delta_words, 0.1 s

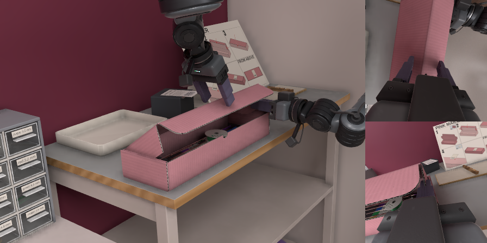R 194 370 1283, -73 0 69, 68 9 73, 2. L 72 302 1118, 31 87 37, 77 0 -64, 62. Base. Camera 464, -2 31 95, 100 5 0

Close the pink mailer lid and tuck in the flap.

R down 1 tipaway 0 close 2 L down 3 tipaway 0 B500500500
